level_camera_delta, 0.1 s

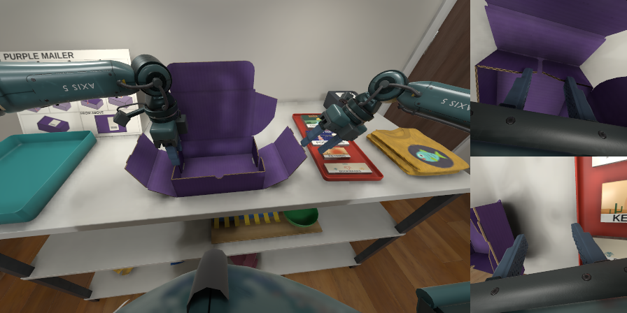R 235 323 406, -48 87 12, 88 47 10, 63. L -161 314 360, -1 100 6, -13 -6 99, 45. Base. Head -6 42. Camera 1193, 0 67 74, 100 0 0

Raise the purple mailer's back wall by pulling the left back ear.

R497510501500501503500 L500513499497500500501 B500500500
